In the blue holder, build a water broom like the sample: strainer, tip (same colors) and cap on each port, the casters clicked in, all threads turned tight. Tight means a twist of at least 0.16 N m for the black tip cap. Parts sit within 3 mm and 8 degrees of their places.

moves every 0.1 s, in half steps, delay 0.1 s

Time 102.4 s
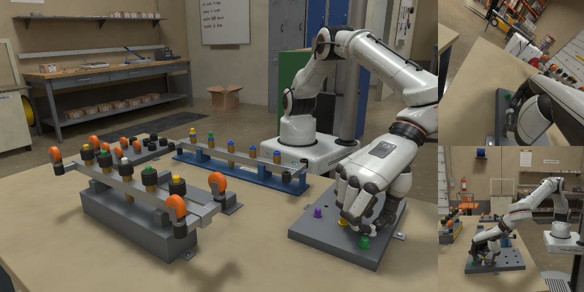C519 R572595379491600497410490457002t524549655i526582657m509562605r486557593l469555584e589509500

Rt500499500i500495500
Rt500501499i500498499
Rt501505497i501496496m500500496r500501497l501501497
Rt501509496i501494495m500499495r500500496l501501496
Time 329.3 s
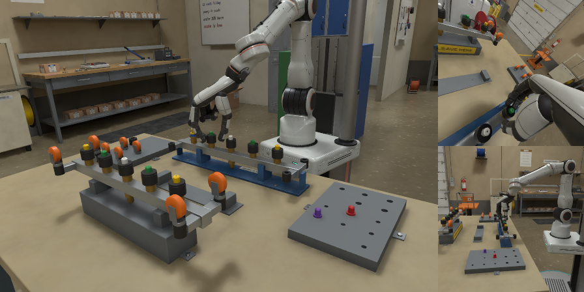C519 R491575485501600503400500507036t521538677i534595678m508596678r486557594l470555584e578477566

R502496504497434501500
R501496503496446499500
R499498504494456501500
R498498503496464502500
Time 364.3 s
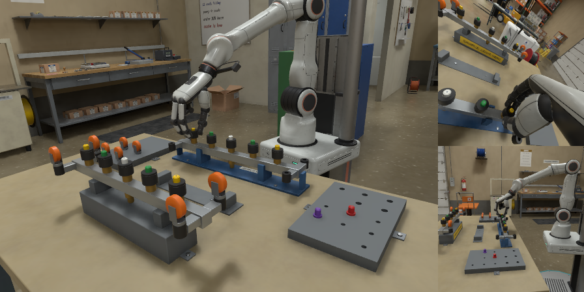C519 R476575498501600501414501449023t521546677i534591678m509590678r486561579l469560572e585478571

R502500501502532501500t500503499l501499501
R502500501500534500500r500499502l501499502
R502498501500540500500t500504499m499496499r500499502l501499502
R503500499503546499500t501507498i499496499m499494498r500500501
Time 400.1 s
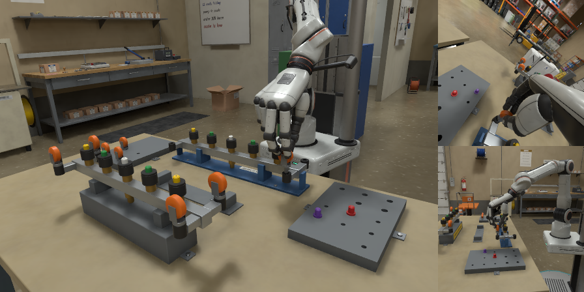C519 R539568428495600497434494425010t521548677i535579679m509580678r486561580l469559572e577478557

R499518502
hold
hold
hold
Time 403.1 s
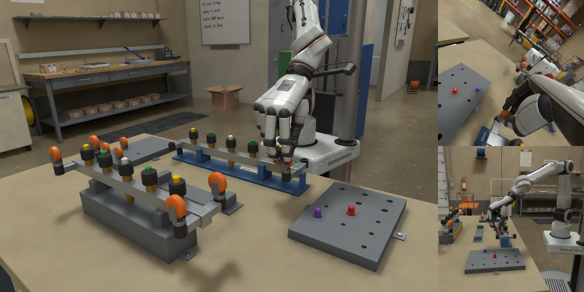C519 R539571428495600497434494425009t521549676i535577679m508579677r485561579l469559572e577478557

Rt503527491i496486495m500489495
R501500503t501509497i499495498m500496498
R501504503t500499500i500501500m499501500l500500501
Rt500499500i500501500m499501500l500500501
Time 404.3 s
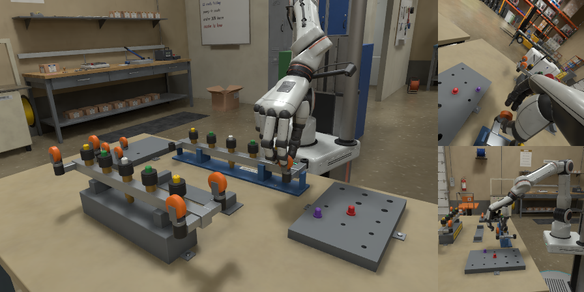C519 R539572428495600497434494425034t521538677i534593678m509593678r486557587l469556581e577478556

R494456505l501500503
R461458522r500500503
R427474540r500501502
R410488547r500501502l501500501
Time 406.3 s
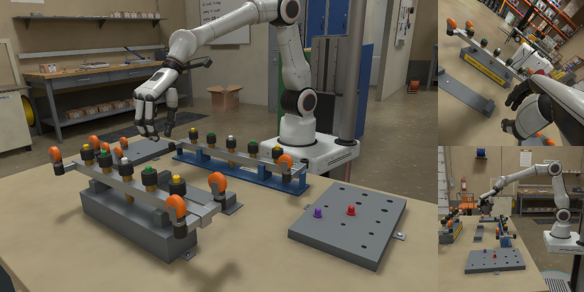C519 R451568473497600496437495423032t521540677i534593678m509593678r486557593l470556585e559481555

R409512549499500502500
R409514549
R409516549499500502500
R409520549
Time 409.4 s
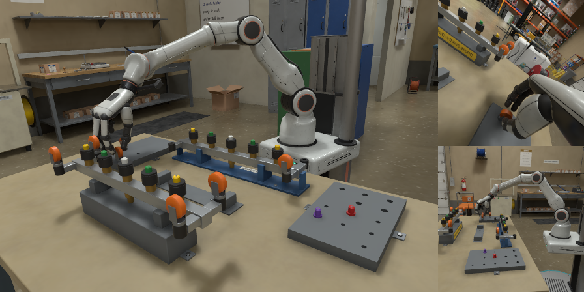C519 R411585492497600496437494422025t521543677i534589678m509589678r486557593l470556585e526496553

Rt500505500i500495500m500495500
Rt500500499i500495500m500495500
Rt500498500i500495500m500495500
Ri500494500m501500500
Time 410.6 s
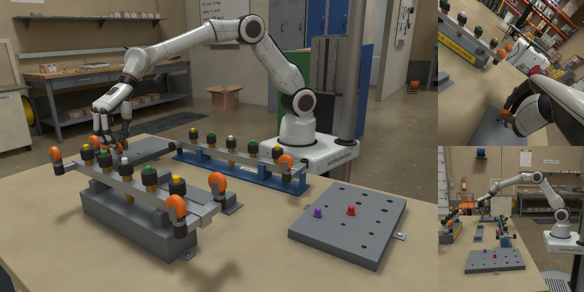C519 R411578492497600496437494422012t521549676i533581678m509581678r486558587l469557579e529495553

R556428485t501510498i499495499r500501497
R578438478t501511497m500494498r500501498l501500498
R594452472t501512497i499493498l501500499
R600462471t501513496i499492497m500493497r500501499l501500499
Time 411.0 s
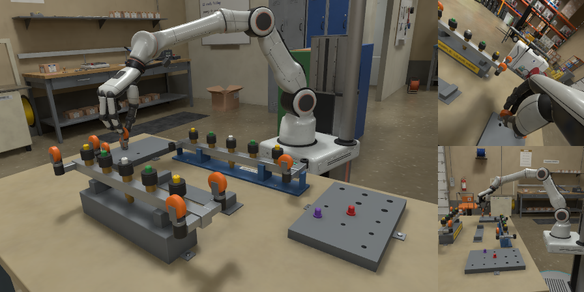C519 R422566489496600495437494422011t521549676i533581678m509581678r486559584l469558576e538488554

R601470469t501514496m500492497r500501498
R603474469t501515495l500501499
R605478470t501516495i498492498m499491497l500501498
R605480470t501517495m499491496r499501498
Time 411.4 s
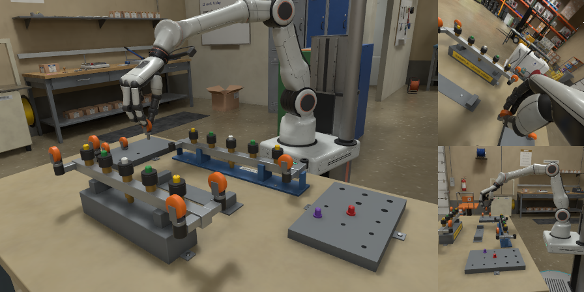C519 R443559482495600495437493423010t521549676i534580678m509581678r486560582l469558575e556481557

R603484469502498497500t501518494i498491497
R606486468
R605488470
R605490470
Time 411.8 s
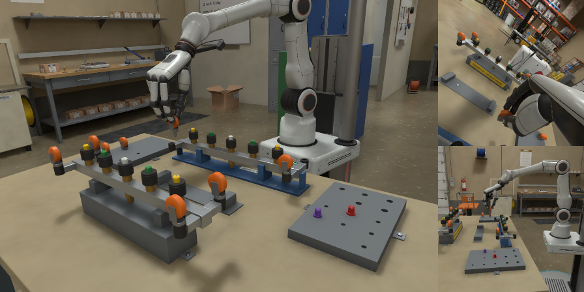C519 R469555475495600496437494422009t521549676i533580678m509580678r485561581l469559573e575478565

R605492470r500501498l500501499
R605494470
R602494470501500496500
R603496469
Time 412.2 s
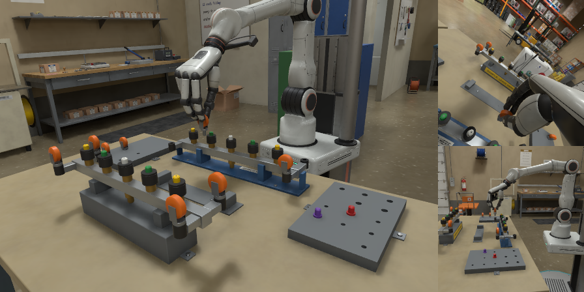C519 R491553468495600496437494422009t521549676i533580678m509580678r485561579l468560572e585478573

R606498468
R605500470
R602502470
R603504469
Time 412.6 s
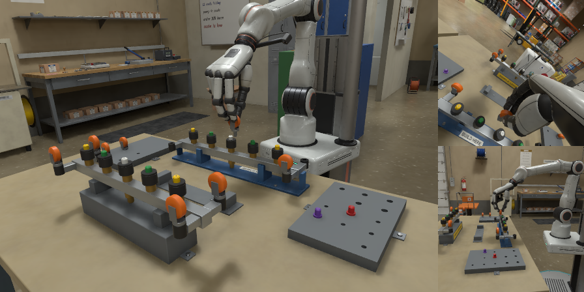C519 R511553462496600496437494423009t521549676i533580678m509580678r485561579l468560572e587479580

R603504469
R605508470501498496500
R602510470
R602516468
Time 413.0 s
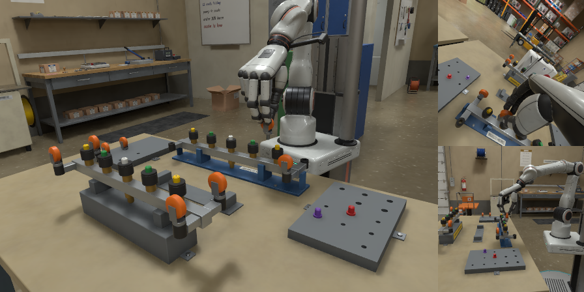C519 R534554455496600496437494423009t521549676i533580678m509580678r485561579l468560572e585479585

R588522473
R570530480
R544526489
R517512497
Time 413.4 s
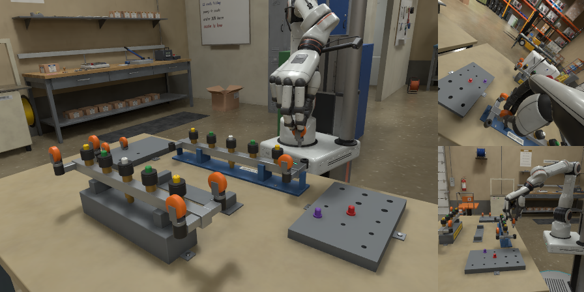C519 R555560449496600496437494422009t521549676i533580678m509580678r485561579l468560572e580479582

R502500501
Rt500515496i499493498
Rt500512496i499494498m500493496
hold
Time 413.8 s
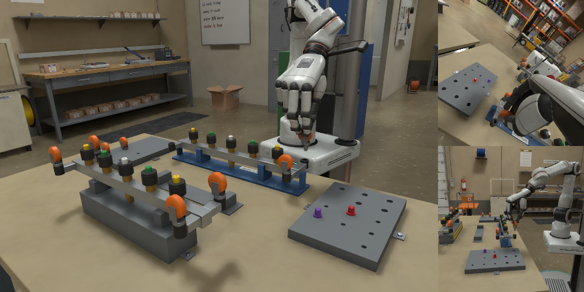C519 R556560448497600496437495422010t521549676i533580678m509580678r485561579l468560572e580479582

hold
R496500502i499495498m499493497
hold
hold
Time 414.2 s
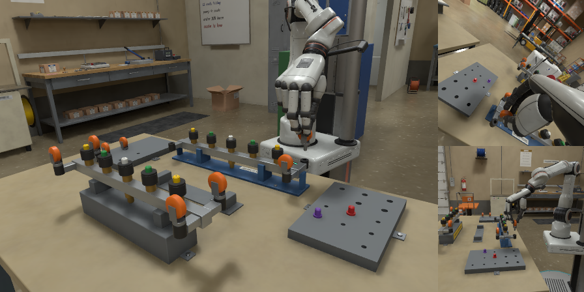C519 R556561448497600496437495422010t521549676i533580678m509580678r485561579l468560572e580479582

hold
R499512502500498500500
R499526502502496501500
R499530502
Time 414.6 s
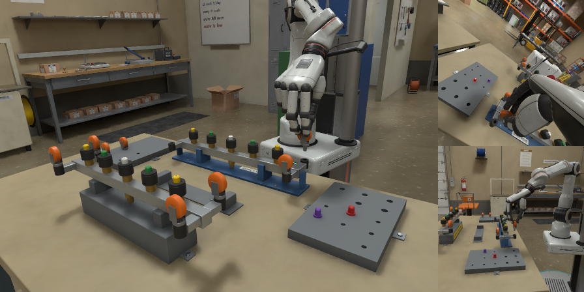C519 R556561448497600496438495422010t521549676i534580678m509580678r485561579l468560572e580479582

R501524503
R499516504
R498512503
R499514502
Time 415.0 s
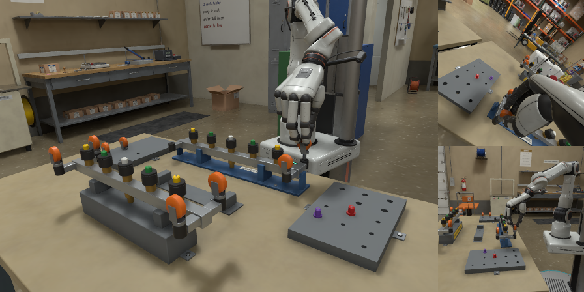C519 R556568449497600497439496421010t521549676i534580678m509580678r485561579l468560572e580478580

R499516502
R499510502
hold
hold
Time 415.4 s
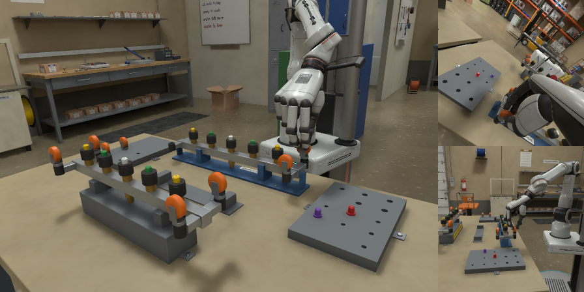C519 R556570448497600497439496421010t521549676i534580678m509580678r485561579l468560572e580478579

R499504502t500515496i499493498m499492496
R501510503499500502500t501522493i498490497m499488495l501499500
R504512508494500505500t502523492i498489496m499488494
R508510513487500508500t502524492m500487494l501500500
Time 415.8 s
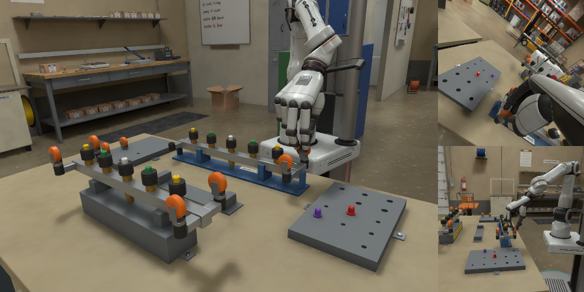C519 R556571448496600496439494421009t521549676i533579678m508580678r485561579l469559572e580478579

R507512514485500512500t502527490i498488495m499486493
R507514512487500513500t503531489i497487495m499485492
R504516508t503534487i497485494m499483491
R501518503496500502500
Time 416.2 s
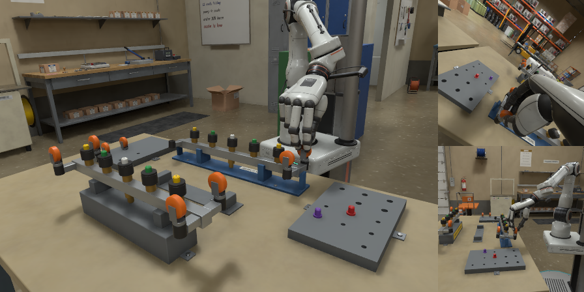C519 R557573450487598485440481422009t521550676i534579678m509580677r486561579l469560572e579479586

R497522501
R497524501t505534487i496484494m498484493
R497524498
hold
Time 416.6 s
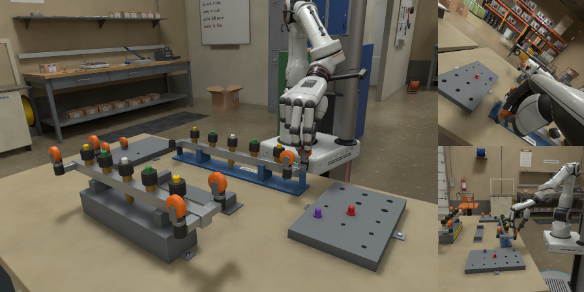C519 R557573450487598484440480422008t520550676i534579678m508580677r486561579l469560572e579479586

hold
R496516499
R496508499503500499500
R493500496508500496500
R490496493514500490500
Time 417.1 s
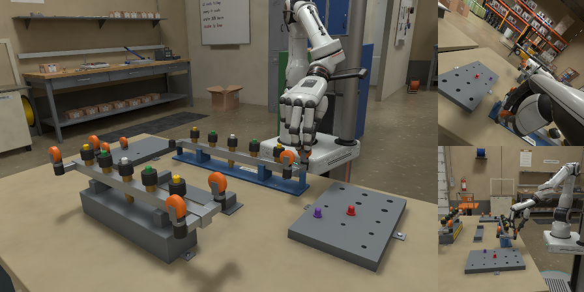C519 R557573450488598486440481422008t520550676i533579678m508580678r486561579l469560572e579479585

R488492489516500487500
R488492489513500487500
R492490494507500493500
R497490501
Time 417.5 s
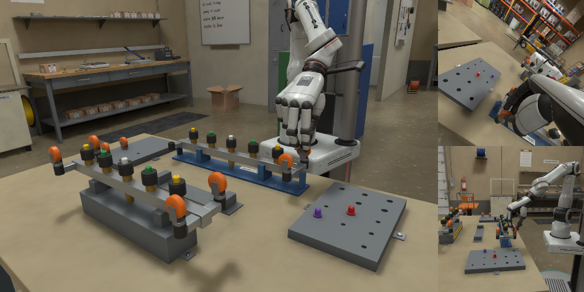C519 R556572449496600495440494421008t521550676i533579678m508580678r486561579l469560572e580478580

R499490502
hold
hold
hold
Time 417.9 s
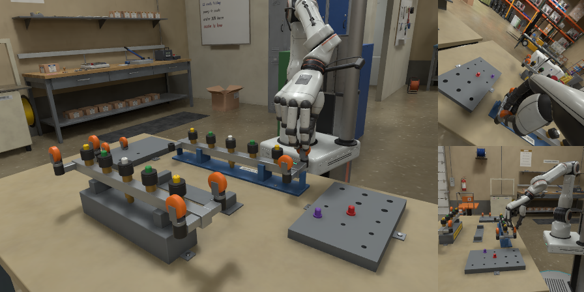C519 R555571448496600496439495421008t521550676i533580678m508580678r486561579l469560572e580478580

R501500503t502517495i498491497m500491496
R501506503t500499500i500499500m500499500
Ri500501500m500501500
Rt500500499i500502500m500502500
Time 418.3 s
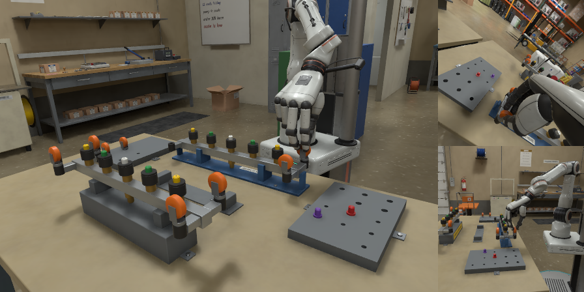C519 R556571448496600496439495421011t520548677i533580679m508580679r486561579l469560572e580478580

Rt500500499i500503500m500503500
Rt500499500i500503500m500503500
Rt501493500i500509500m500509500r500498505l501498504
Rt501489500i500510499m500510499l500498504
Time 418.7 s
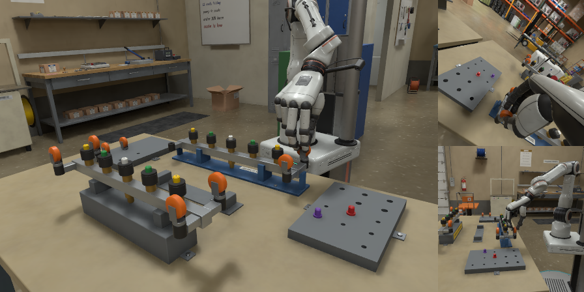C519 R556572449496600496439495421020t520545676i533585678m508586678r486561581l469559573e580478580

Rt501492500m501507499r500497509l501497508
R499496502t500499500m501503500r500499506l500499505
R499476502r500500505l500500504
R492456504r500500503l501500502
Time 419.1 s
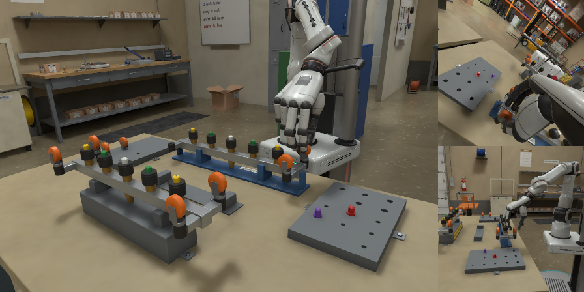C519 R556571449496600496439495421033t521538676i533593678m509593678r486558589l469556580e580478580

R462458520r500500503l501500502
R426474537l501500502
R408486546r500499502l500500502
R405492547
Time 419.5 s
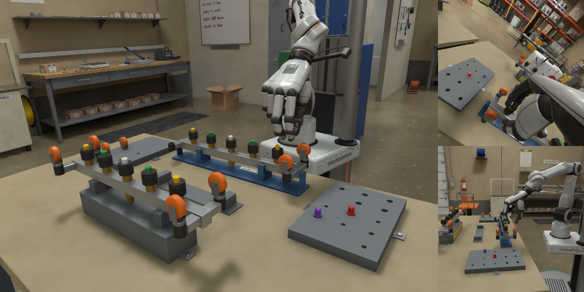C519 R545564454497600496439495421032t521539676i533593678m509593678r486558592l469556583e582479584

R404496548r500499501l501499501
R403498550
R404498548501502503500
R405498547
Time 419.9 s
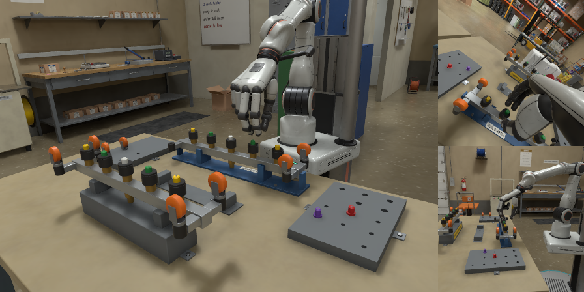C519 R524563464498600496440496420032t521539676i533593678m509593678r486557594l470555584e588480586

R404500548
R404500548
R404502548501502503500
R404502548
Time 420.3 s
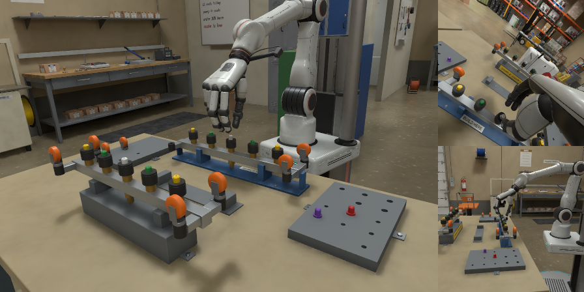C519 R501563475498600496439495421032t521539676i533593678m509593678r486557594l470555584e590479579

R405504547
R404502548
R407504548
R407504548
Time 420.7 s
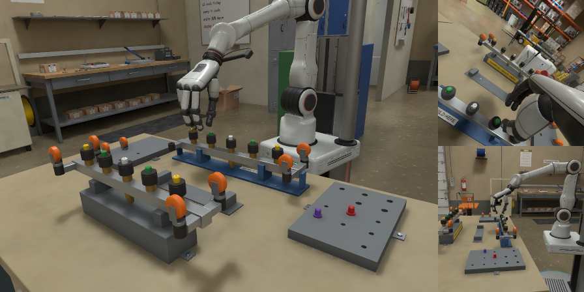C519 R483564484498600496439496421032t521539676i533593678m509593678r486557594l470555584e586478572

R407506548501502503500
R404506548
R407508548
R405508547
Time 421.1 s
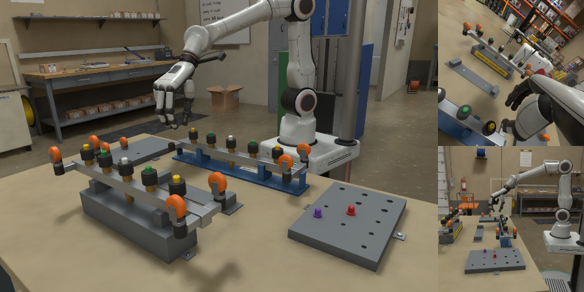C519 R459566496498600496439496421032t521539676i533593678m509593678r486557594l470555584e571478564

R408508546
R408510546
R408510546499502502500
R408512546
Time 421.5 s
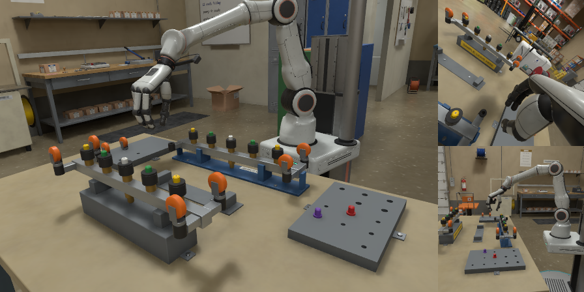C519 R441568504498600496439496421032t521539676i533593678m509593678r486557594l470555584e558480562

R408514546
R411518546
R411522546
R415526544499502504500
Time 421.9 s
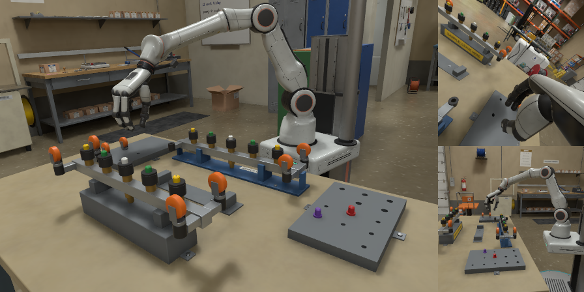C519 R421572514498600496438496421032t521539676i533593678m509593678r486557594l470555584e541486562

R433532534
R458534522
R480522511
hold
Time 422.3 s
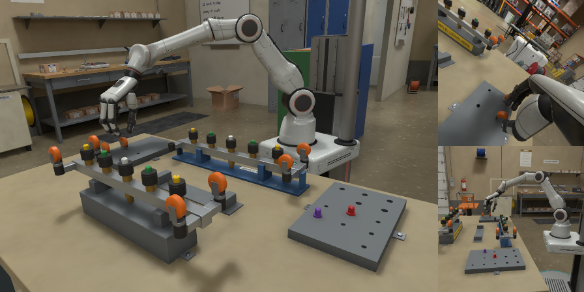C519 R407579521498600496438495422032t521539676i533593678m509593678r486557594l470555584e527494563

hold
hold
hold
hold
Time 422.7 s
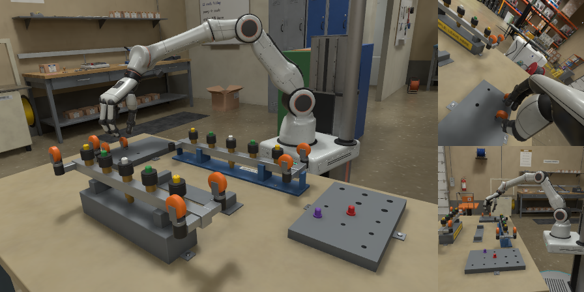C519 R407579521496600496438494422032t521539676i533593678m509593678r486557594l470555584e527495563

R504498498
R506498499
R506498499
hold
hold
